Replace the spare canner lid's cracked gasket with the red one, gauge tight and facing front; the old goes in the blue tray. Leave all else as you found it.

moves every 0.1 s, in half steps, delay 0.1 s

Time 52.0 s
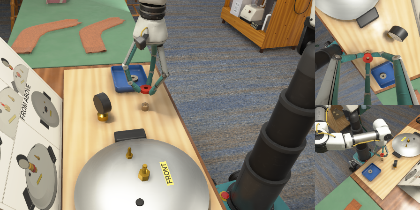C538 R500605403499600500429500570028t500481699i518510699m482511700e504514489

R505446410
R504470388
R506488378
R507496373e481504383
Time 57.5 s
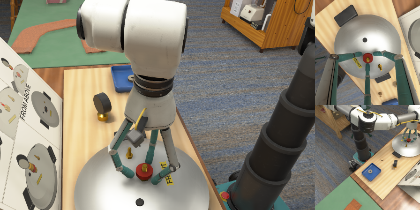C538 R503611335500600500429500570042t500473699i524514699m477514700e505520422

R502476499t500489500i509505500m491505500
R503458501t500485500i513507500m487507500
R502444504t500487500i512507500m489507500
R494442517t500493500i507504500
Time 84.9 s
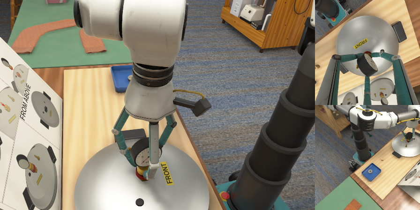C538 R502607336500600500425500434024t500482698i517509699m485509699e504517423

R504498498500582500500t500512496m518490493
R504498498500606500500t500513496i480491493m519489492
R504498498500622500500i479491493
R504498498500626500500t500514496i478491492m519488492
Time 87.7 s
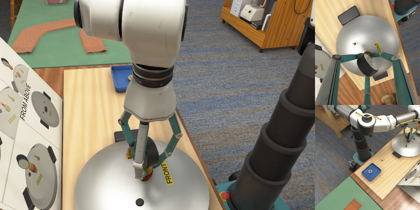C538 R502607336500600500570500428023t500482698i516509699m485509699e505524424

R504498498500538500500
R504496500501534502500i472490489
R504496500501528502500
R504496498500526500500
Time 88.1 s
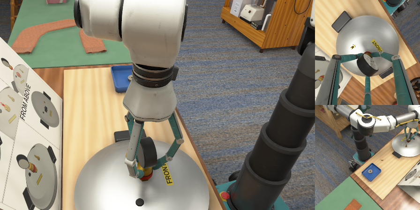C538 R502607336500600500553500415023t500483698i517509699m485510699e506525424

R504496498500522500500t500516495i471492490
R504496500500520500500
R504496500500516500500m524483489
R504498500500514500500
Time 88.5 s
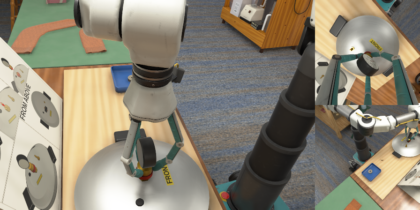C538 R502607336500600500543500410023t500482698i515511699m486510699e506525424

Ri472489489m522482489
hold
Ri474487489
hold
R504496500
Rt500513496i480490492m516486492
Rt500504499i493496498m506495498
Rt500499500i500501500m499500500
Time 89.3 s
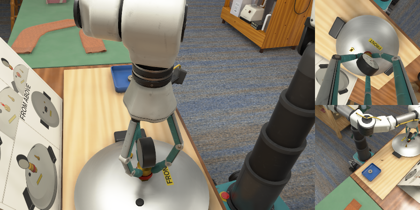C538 R502607335500600500539500408024t500481698i515511699m486510699e506525424

Rt500499500i501501500m499501500
Rt500499500i501501500m499501500
Rt500498500i502501500m499501500
Rt500494500i506503500m494503500
Rt500491501i508503500m491504500
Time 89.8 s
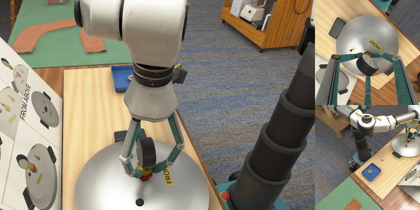C538 R502607336500600500539500408030t500478699i517513699m483512700e506525424

Rt500494501i507501500m493502500
hold
Rt500498500i503501500m497501500
R504492498t500492500i507504500m493504500
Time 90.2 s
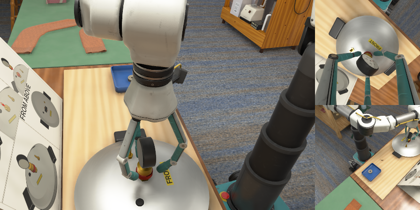C538 R502607336500600500539500408047t500470699i526515699m475515700e506525424

R504484498t500487500i511506500m489506500
R504478498t500484500i514508500m486508500
R503474501t500489500i511506500m489506500
R503462501i506503500
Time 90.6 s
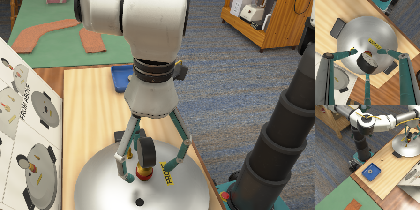C538 R502604335500600500539500408081t500453700i540524699m460524700e505524425

R502448499
R502434499
R504428498
R504432498
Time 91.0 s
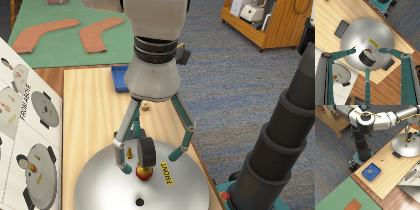C538 R502594336500600500539500408084t500452699i542524699m458525700e504519425

R504442498
R504456500
R504462500
R510454501
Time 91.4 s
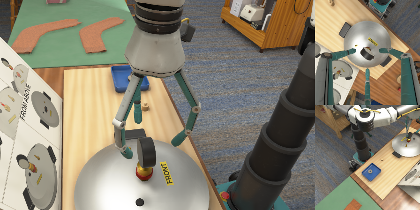C538 R503586336500600500539500408084t500452699i542524699m458525700e503515425

R517438502
R528428505
R537428509
R536442507
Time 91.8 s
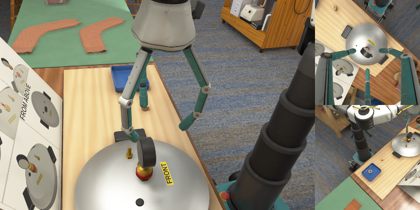C538 R506575337500600499539500408084t500452699i542524699m458525700e503509426

R531456506
R520476503
hold
R504496500
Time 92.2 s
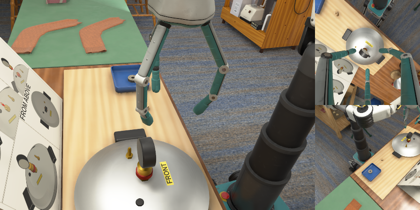C538 R510569338500600500539500408084t500452699i542524699m458525700e502507426

hold
hold
hold
hold
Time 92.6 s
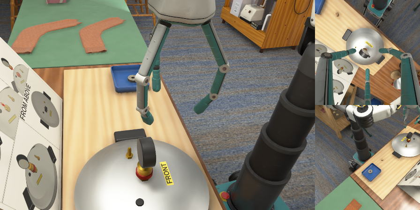C538 R510569338500600500539500408084t500452699i542524699m458525700e502507426

R504498498
hold
hold
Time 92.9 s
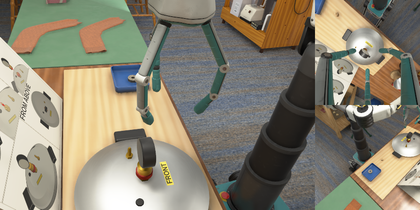C538 R510569338500600500539500408084t500452699i542524699m458525700e502507426

R504498498
done
